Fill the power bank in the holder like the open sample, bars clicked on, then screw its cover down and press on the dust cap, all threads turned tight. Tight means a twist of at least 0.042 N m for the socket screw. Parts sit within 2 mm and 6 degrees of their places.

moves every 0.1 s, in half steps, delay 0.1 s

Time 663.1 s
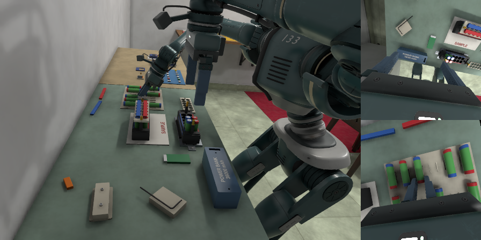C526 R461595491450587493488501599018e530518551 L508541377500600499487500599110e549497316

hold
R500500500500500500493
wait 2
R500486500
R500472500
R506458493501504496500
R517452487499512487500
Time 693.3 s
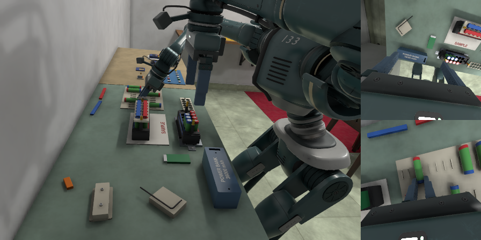C526 R462595482450586493488501599017e524518546 L508541377500600499487500599110e549497316

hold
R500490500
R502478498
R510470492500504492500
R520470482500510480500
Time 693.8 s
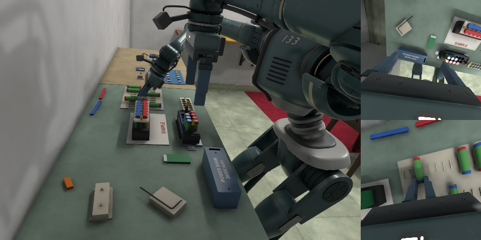C526 R463592482451587494488501599018e525517546 L508541377500600499487500599110e549497316

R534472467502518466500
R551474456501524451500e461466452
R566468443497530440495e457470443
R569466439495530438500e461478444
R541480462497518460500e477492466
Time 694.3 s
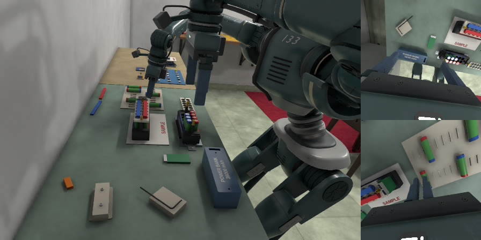C526 R475583471490600499510502599011e517509537 L508541377500600499487501599110e548497316

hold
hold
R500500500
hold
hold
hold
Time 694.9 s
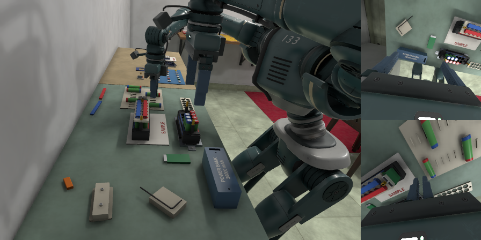C526 R479582468502600498515502599011e514508532 L508541377500600499487500599110e548497316

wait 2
R492504508500496508503
R484508519500492518508
R468514534501484533500
R455518545502476548506
R448520552502474554500
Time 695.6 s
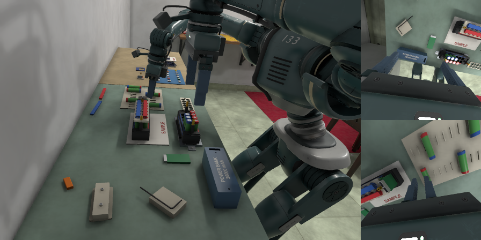C526 R473584473483599498505503600023e517509536 L508541377500600500487500599110e548497316

R450518548503476552500
R466512535502480539500
R479506522501488525500
R490504510501494513500
R495502503501498504503
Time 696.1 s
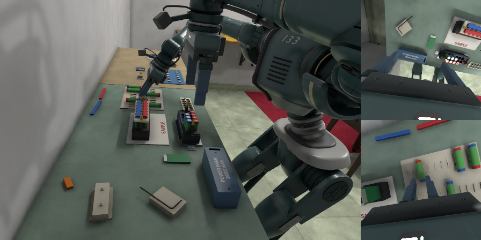C526 R464588483451587493487501599025e526514548 L508541377500600500487500599110e549497316

hold
hold
hold
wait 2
R500512500
R500526500
